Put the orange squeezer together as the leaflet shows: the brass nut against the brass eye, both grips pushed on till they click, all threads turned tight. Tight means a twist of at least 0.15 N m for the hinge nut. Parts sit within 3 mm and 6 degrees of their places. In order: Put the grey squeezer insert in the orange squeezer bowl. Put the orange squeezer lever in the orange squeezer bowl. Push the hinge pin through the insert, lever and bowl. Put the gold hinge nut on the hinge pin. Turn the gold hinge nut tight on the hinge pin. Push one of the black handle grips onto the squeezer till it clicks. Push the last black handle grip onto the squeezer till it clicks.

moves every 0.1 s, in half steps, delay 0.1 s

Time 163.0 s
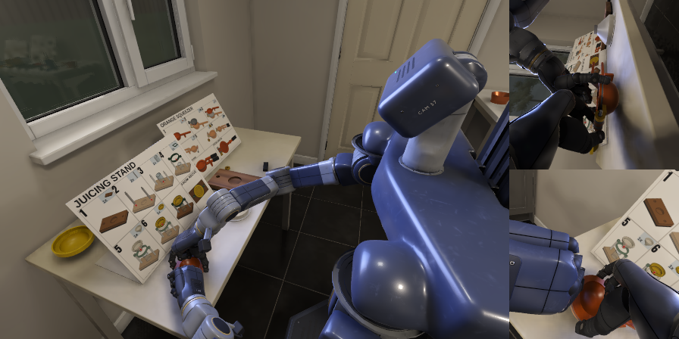C535 R448661358499599487400500506052t516500625i515591626m506545563r490543556l478542551e518635425 L442659344426560530489534407005t517466625i515439625m506455563r490457555l478458551e496599238

Rt500513501i500488501 Lt501491497i502509497
Rt500502500i500498500 Lt500498500i500502500
Rt500499500i500501500 Lt500501500i500499500
Rt500498500i500502500 Lt500502500i499498500
Rt500497500i500503500 Lt500503500i500497500
Rt500494500i500506500m500500502r500499501l500499501 Lt500507500i500494500m500500502r500501501l500501501
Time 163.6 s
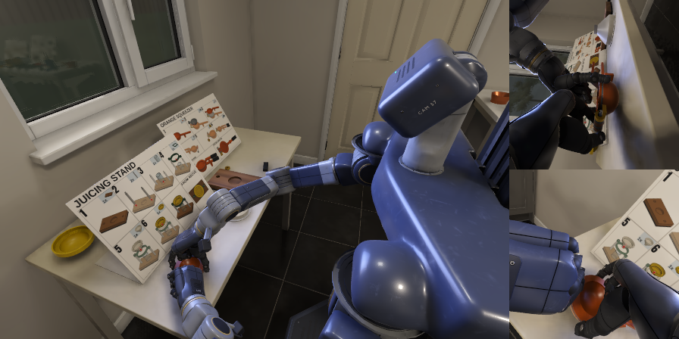C535 R448661358499599487400500506056t516498624i515594626m506545563r490543556l478542551e518635425 L442659344426560530489534407008t517468625i515437626m506454563r490457555l478458551e496599238

Rt499491499i500509499m500499505r500499502 Lt499508500i500493500m500502506r500503503l501502505
Rt499494499m500498507r500500505l500499504 Lt499506499m500501504r500501505l500501503
Ri500503499m500499507r500499504 Lm500501506r500501504l501502505
Ri500503499m500500506r500499507l501499506 Lm500499504r500501506l500500503
Lr500501505l500500502
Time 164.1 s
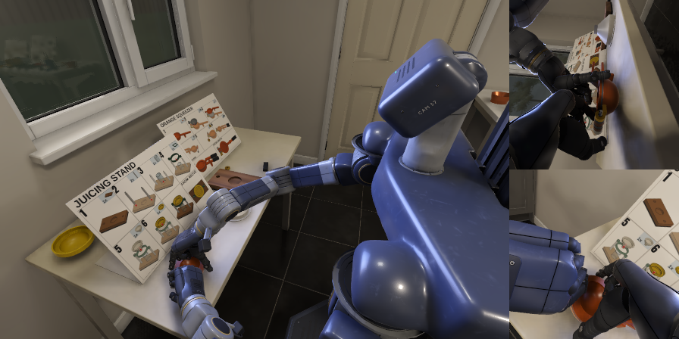C535 R448660358499599487400500506069t515489623i515602625m506543570r490542560l478540554e518635425 L442659344426560530489534407019t516477624i515430626m506456568r490459560l478460555e496599237

Rr500499504l501499504 Lm500500502r500500504l500500502
Rm500500501r500500502 Lm500500502r500500502
Rr500500501
Lm500500502l501500501
Li499501499
Ll501501501
hold
